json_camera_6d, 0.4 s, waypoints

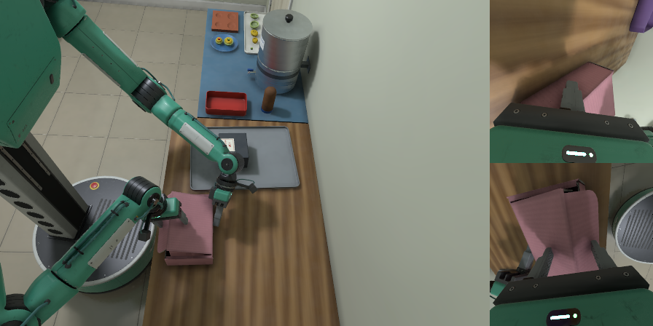R -226 185 969, 17 51 84, -98 14 11, 71. L -95 199 1045, -25 95 17, -10 15 -98, 0. Base. Camera 1043, 9 -54 -84
{"right": {"position": [-0.226, 0.185, 0.969], "rotation": [0.064, 0.845, -0.530, -0.983, 0.145, 0.112], "gripper": 0.071}, "left": {"position": [-0.095, 0.199, 1.045], "rotation": [0.964, 0.259, -0.055, -0.095, 0.147, -0.985], "gripper": 0.000}, "base": [0.000, 0.000, 0.000]}

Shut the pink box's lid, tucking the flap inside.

{"right": {"position": [-0.241, 0.184, 0.967], "rotation": [0.063, 0.847, -0.528, -0.995, 0.097, 0.037], "gripper": 0.087}, "left": {"position": [-0.097, 0.200, 1.045], "rotation": [0.962, 0.265, -0.064, -0.105, 0.145, -0.984], "gripper": 0.000}, "base": [0.000, 0.000, 0.000]}
